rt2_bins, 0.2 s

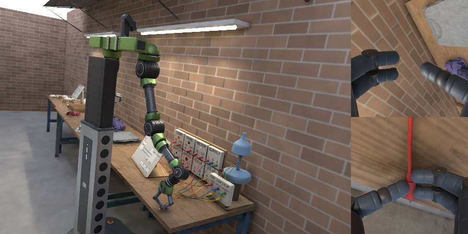R -9 -603 10, -16 -6 -99, 38 -92 0, 2, tips 0 -9 125, 12 10 129, -12 11 130. L 361 504 419, 75 -1 -66, -47 69 -55, 24, tips 0 21 130, 12 -20 131, -12 -20 130. Base. Camera -999 -1569 808, 71 68 -19, 71 -70 13

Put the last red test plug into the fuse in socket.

0 144 129 145 134 117 170 255 128 127 129 128 129 129 128 129 129 128 128 128 128 128 128 205 128 128 128 128 128 128 128 128 128 128 128 128
